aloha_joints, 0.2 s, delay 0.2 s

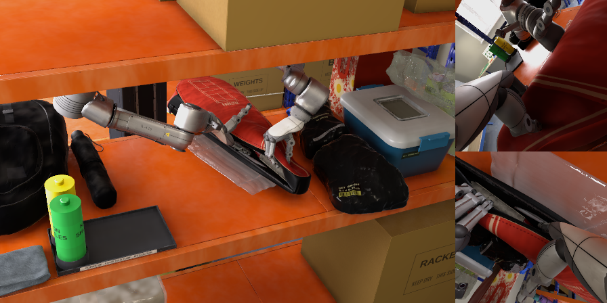R joints 63 69 -83 109 -31 22 -80, 582 -72 130, 21 97 14, 3 14 -99, 104, tips 8 -14 132, 29 152 108, 5 158 117, -18 152 111. L joints 81 12 -49 51 97 -77 -68, 733 -113 86, 15 -8 -98, 39 92 -2, 23, tips 13 -15 134, 25 -56 135, 7 -52 136, -11 -59 131. Torso joints 687. Base. Camera 1613 -1273 1064, -57 61 -55, 70 71 5
[1.415, 0.212, -0.858, 0.883, 1.692, -1.343, -1.193, 0.22, 0.013, -0.015, 0.134, 0.025, -0.056, 0.135, 0.007, -0.052, 0.136, -0.011, -0.059, 0.131, 1.091, 1.208, -1.454, 1.898, -0.539, 0.381, -1.402, 1.00, 0.008, -0.014, 0.132, 0.029, 0.152, 0.108, 0.005, 0.158, 0.117, -0.018, 0.152, 0.111, 0.687, 0.000, 0.000, 0.000]

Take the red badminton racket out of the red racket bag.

[1.405, 0.211, -0.846, 0.870, 1.705, -1.343, -1.220, 0.14, 0.014, -0.026, 0.133, 0.024, -0.053, 0.134, 0.006, -0.048, 0.134, -0.011, -0.058, 0.131, 1.074, 1.277, -1.409, 1.916, -0.506, 0.440, -1.422, 1.00, 0.008, -0.014, 0.132, 0.028, 0.151, 0.110, 0.005, 0.163, 0.113, -0.018, 0.152, 0.111, 0.687, 0.000, 0.000, 0.000]
